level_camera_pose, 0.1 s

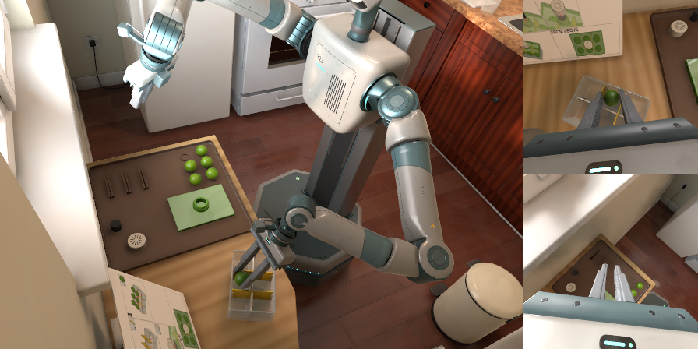R -254 677 814, -37 90 22, 50 -1 86, 17. L 53 965 466, -47 85 -26, -47 0 88, 38. Base. Camera 1041, 8 75 65, 99 -11 0
R437669453463590522550499586017 L513741367453585474453500588038 B500500500

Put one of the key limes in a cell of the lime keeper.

L513741366453585474453500588051
